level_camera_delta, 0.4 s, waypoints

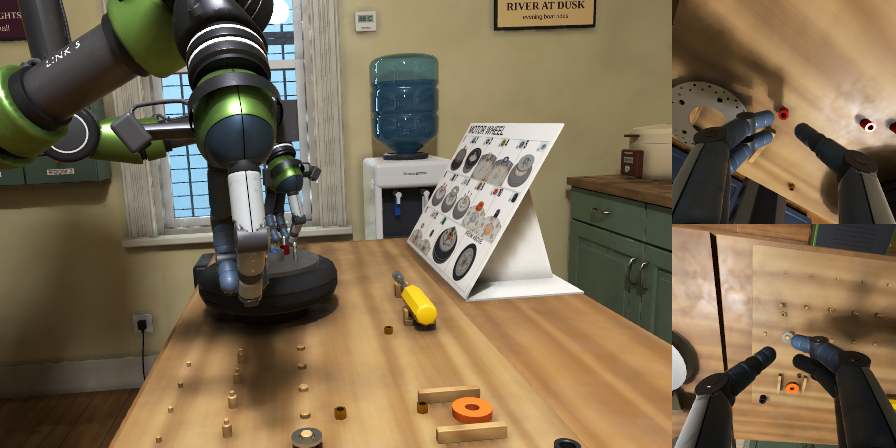R -74 116 415, 0 100 0, -28 0 96, 16, tips 0 -17 146, 12 16 147, -12 16 146. L -105 214 1052, -3 100 4, 58 5 -81, 21, tips 0 20 145, 12 -19 147, -12 -19 147. Base. Camera 284, -1 18 98, 100 4 0

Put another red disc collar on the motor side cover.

R500500500500500500499t500500500i500501500m500500500 L499539498499531500501t500500500i500500500m500500501 B500500500
